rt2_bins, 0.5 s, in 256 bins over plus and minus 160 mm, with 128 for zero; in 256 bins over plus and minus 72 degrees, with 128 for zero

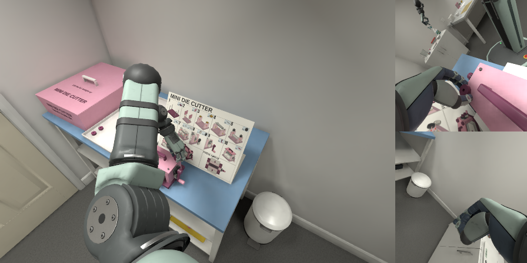R 391 -411 244, -1 0 -100, 94 35 -1, 0, tips 18 37 68, 15 38 104, 5 37 62, -9 34 56. L 294 495 122, 0 -1 -100, -16 99 -1, 22, tips 13 -22 104, 21 -55 106, 5 -59 105, -9 -34 55. Base. Head 54 46. Camera 99 67 755, 41 57 -72, 81 -58 0

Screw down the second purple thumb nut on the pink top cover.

0 128 128 128 128 128 128 255 128 128 128 128 128 128 128 128 128 128 128 128 129 128 129 128 128 53 238 128 124 127 127 131 127 128 132 127 128 128 126 128 128 128 128 128
